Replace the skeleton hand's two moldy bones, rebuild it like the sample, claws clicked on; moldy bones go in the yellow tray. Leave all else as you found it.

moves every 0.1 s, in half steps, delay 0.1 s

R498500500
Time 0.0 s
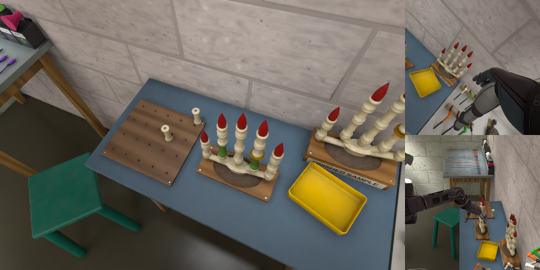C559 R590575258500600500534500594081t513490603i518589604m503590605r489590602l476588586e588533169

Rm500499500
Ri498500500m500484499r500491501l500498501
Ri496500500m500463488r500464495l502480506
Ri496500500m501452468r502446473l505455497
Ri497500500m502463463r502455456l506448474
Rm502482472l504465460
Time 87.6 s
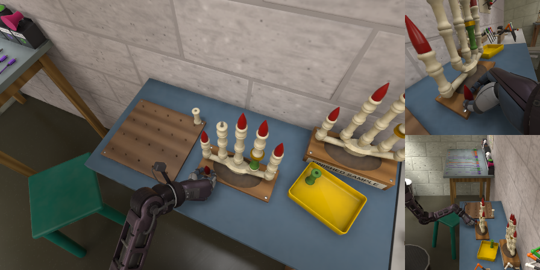C559 R488664316520562576597500475008t513524605i513552606m505536562r492534555l482533550e433660229

Rt501506498i501495498m500500497r500500498l500500498
R497492499i501495498
R497480499t500509498i501492498r500500497
R499456498500502500500m500500497l500500498
R502428496500504500500i501492498r500500498
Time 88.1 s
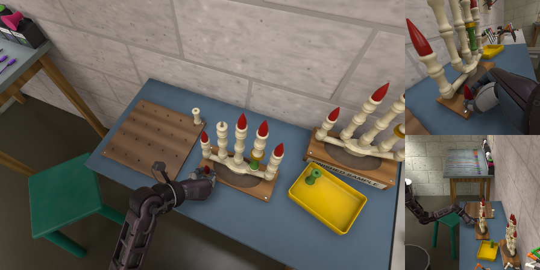C559 R488662316520562576597500475006t513525604i513551605m505536560r492534553l482533548e433660230

R506406491500506500500t501508498m500500497r500500498l500500498
R508392487500508500500i501491497m500500497r500500498l500500498
R508388487500510500500r500500498e472460562
R508388487502512499500t501509498m500500498r500500498l500501498e452446573
R508388487500512500500i502490497m500500498r499501498e456438575
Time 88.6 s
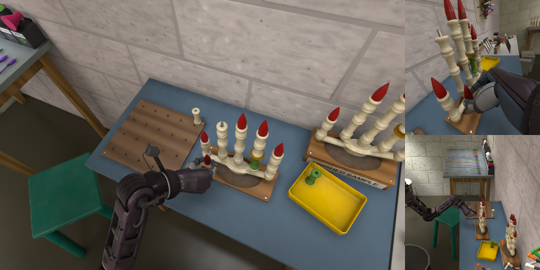C559 R490640314524562575595500469006t513525604i513551605m506537556r492534550l482533545e431654239

R510388486500512500500t501511497i502489496e465428574
R513388491500512500500m500501498r500501499l500501499e468416574
R514388500500512500500r500501499e476406572
R521404517499510498500t501512496l500501499e495412561
R527436540501508497500
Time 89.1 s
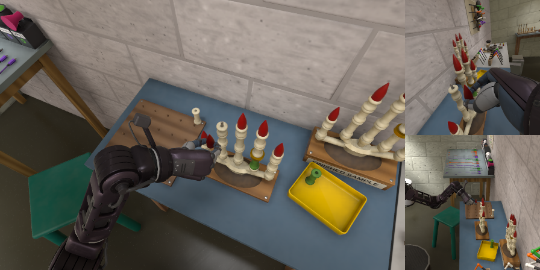C559 R494609313532562572591501459006t513525604i513551605m506538553r492535548l482535543e422630261

R528468549
R521494539t501512497i502488496r500501499e514472514
R509506521
hold
hold
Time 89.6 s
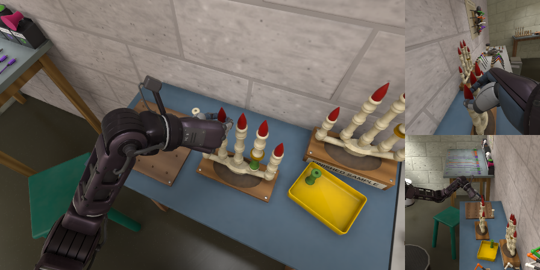C559 R499605321534562571590500457006t513526604i514551605m506538553r492536547l482535543e425623265

hold
hold
hold
R498498497
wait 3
R499502498
R499508498500502500500
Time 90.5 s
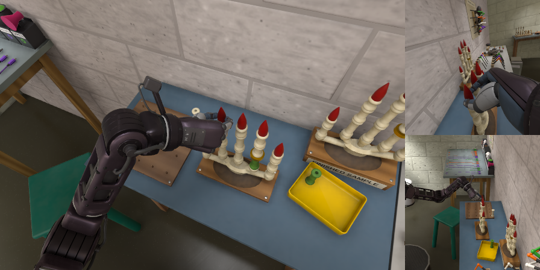C559 R499605321534561571590500457006t513526604i514551605m506538553r492536547l482535543e425624265

R499516498
R498518497e507516493
R498512497e510514493
hold
hold
